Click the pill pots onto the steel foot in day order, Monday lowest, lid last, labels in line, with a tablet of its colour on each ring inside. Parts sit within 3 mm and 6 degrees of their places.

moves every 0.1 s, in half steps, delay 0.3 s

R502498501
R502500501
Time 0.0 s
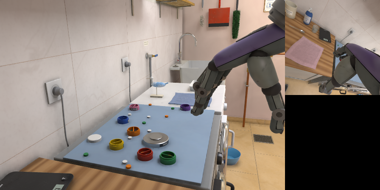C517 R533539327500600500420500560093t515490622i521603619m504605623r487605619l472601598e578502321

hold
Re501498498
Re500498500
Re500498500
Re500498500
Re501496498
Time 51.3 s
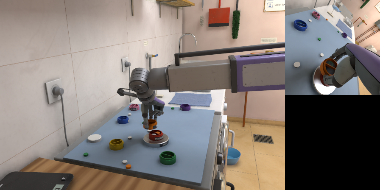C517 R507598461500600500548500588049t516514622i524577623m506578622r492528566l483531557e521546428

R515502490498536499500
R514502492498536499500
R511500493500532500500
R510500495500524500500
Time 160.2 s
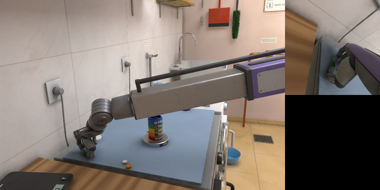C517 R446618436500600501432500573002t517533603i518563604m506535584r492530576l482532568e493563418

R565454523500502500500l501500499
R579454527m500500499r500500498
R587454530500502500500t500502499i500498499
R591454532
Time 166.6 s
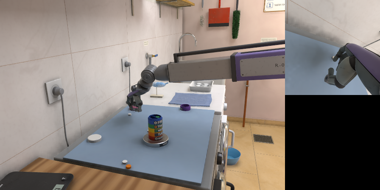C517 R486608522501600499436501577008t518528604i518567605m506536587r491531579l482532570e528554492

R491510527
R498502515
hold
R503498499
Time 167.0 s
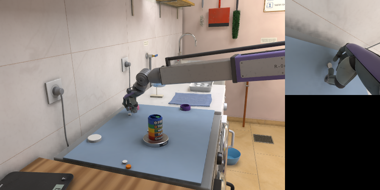C517 R481613532500600499436501577008t518528604i518567605m506536587r491531579l482532570e523558501

hold
hold
hold
R503506499
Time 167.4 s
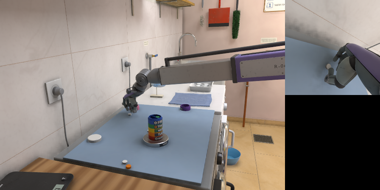C517 R481613533500600500436500577008t518528604i518567605m506536587r491531579l482532570e523559501

R503514499502500501500
R501520498
R501520498
R502514501
R502508501
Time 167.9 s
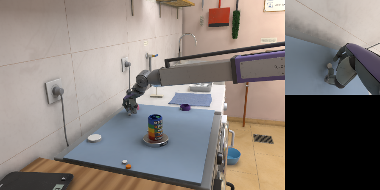C517 R481616533500600500436500577008t518528604i518567605m506536587r491531579l482532570e523561501

hold
hold
Rt500502500i500500501
Rt500505500i500497501
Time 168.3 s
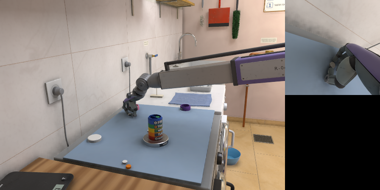C517 R481618533500600501436499577008t518528604i518566604m506536587r491531579l482532570e523563501

hold
Ri500496500
Rt500502500i501496500
Ri501496500
Rt500498500i500499500
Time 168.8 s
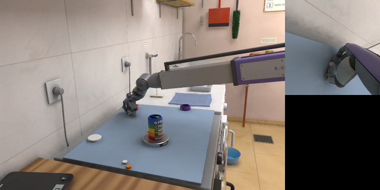C517 R481618533499600501436499577003t518533604i518565605m506536587r491531579l482532570e523563501

Rt500499499m500499498r500499497l501500499
R504502498t500500499i500498499m500499497r500499496l501500498
R504496498m500499496l501500497
R505490496i500498500m500499497r500499496
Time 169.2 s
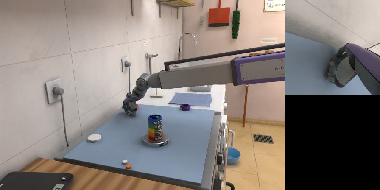C517 R481618533499600501436499577003t518532604i518564604m506536587r491531579l482532570e523563501

R507478488t500501500m500499498
R512466477
R518458459m500500499
R524456442i500498499r500500498
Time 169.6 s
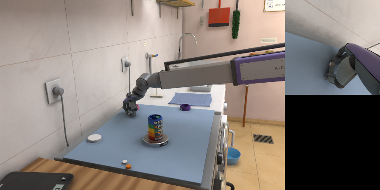C517 R481617532500600500436500577001t517533603i518563604m507535583r492530575l482532567e524562500

R529458426t500501499l501500500
R532458416
R533458415
R533458415
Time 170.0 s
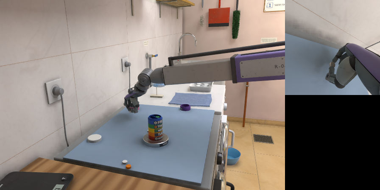C517 R485609522500600500436499577001t517533604i518563604m507535582r492530574l482532566e529554489

R534458413
R534458413
R534460413
R533460415
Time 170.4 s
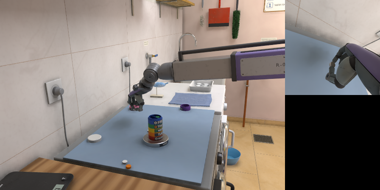C517 R492600504500600501436499577000t517533603i518562604m507535581r492530574l483532566e537547472

R534462413
R534468413
R534478413
R534484413
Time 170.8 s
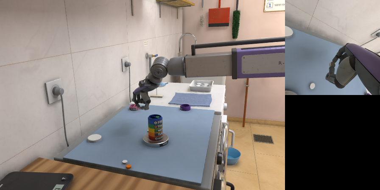C517 R499592485499600501436499577000t517533603i518562604m507535581r492530574l483532566e545539455

R531494418
R526500429
R520502451
R514500469
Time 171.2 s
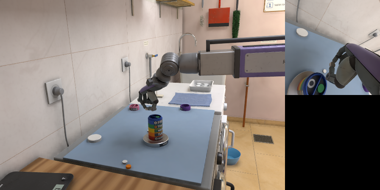C517 R505588466499600501436499577000t517533603i518562604m507535581r492530574l483532566e552537440

R508500486
hold
hold
hold
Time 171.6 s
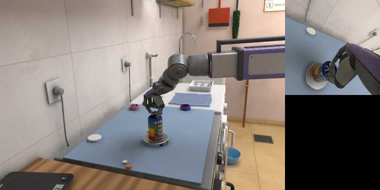C517 R509588456500600501436499577000t517533603i518562604m507535581r492530574l483532566e555537433

R500502500
R500506500
R499508502498500499500
R501508503
R502508501
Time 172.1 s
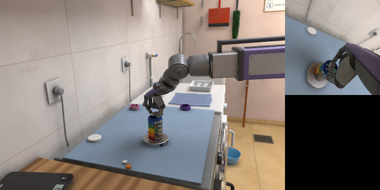C517 R509589456500600500436500577000t517533603i518562604m507535581r492530574l483532566e555538433

hold
R502502501
hold
hold
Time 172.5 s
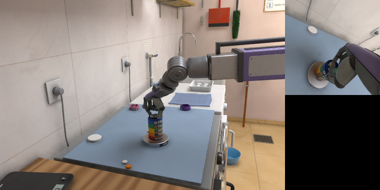C517 R509591456500600500436500577000t517533603i518562604m507535581r492530574l483532566e554539433

hold
Rt500501500i500499500r500500499
Rt500501500i500501500r500500501
Rt500499500r499500500
Ri500501500r500500499
Rt500498500i500501500r500500499
Rt500498500
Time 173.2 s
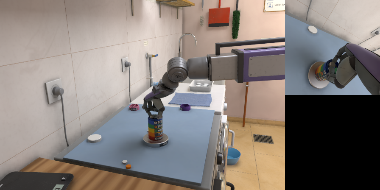C517 R509591456500600500436500577001t517533604i518563605m507535581r492530574l483532566e554539434

R503494499m500500501r499500500l500500501
R503486499r500500501
R502478501i500501500m500501503r500500502l500500502
R502470501m500501503r500501502l500501502
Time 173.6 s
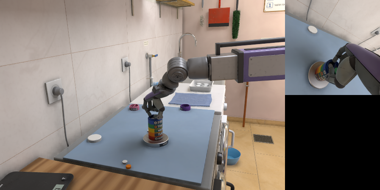C517 R509591456500600500436500577004t517531604i518564605m507535582r492530574l483532566e554539433

R502468501m500501503r500501502l500501502
R503474502m500501502l500501502
R503482502
Rl500500502
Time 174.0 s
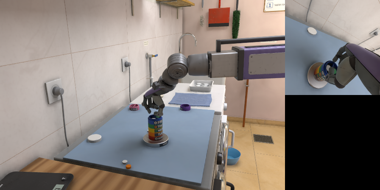C517 R509586456500600500436500577005t517531604i518565605m507535585r491531577l482532568e554535433

Rm500500501
hold
hold
Rt504501501i499503502m499501501
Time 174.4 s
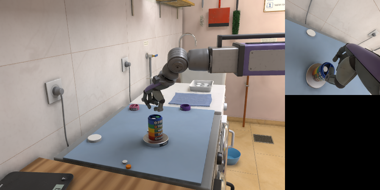C517 R509583456500600500436501577005t517531604i518565605m507536586r492531578l482532570e554533434

Rt524513503i498516508m499507514r499502504l500501502
Rt542530497i500545506m496548536r496523531l497506514
Rt543547484i507563491m496586527r492569538l488536532
Rt522553472i507555480m500595498r493594516l479573519
Rt497546471i508530482m502563481r495580488l482578494
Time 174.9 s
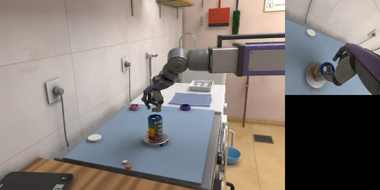C517 R509584456500600500436500577009t542542607i516585613m505548606r490536588l481533574e554533434

Rt490528481i505509492r499542480l487551480
Rt495511491i502497503m501506495
Rt498494505i495477518m500485510r500496503l498504496
Rt493478513i490449527m499439518r501464518l501487511
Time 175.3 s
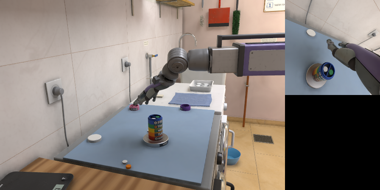C517 R509584456500600500436500577026t562600576i526638595m504642605r483633601l460614587e554533434

Rt481465513i493426520m500410498r505417507l510446519
Rt470457502i498435506m502417472r507411480l517426501
Rt471464494i500465498m504455471r507437462l518433477
Rt481477495l519467471
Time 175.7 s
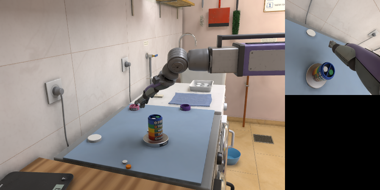C517 R509584456500600500436500577000t551582587i517589622m502584622r484595617l462600597e554533434

Rt491490496i500495499m500495492l509489482
Ri500497499m500497493r501498495
R503502499t499499498i500497499l501499497
R505508499t499499498i500498499
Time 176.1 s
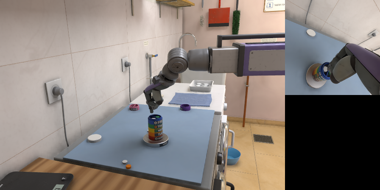C517 R509584456500600500436500577000t523546583i517553620m506539593r491532580l480533574e554533434

R507514497
R509518496t499499499i500499500
R508516498t499500500i500498500
R505512499i500499500
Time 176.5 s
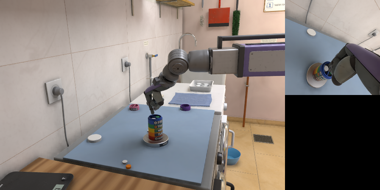C517 R509586455500600500436500577000t522545580i518550619m506537587r492531578l481532571e555535433

R503508499i500501500
R502504501i500501500
R502502501
hold
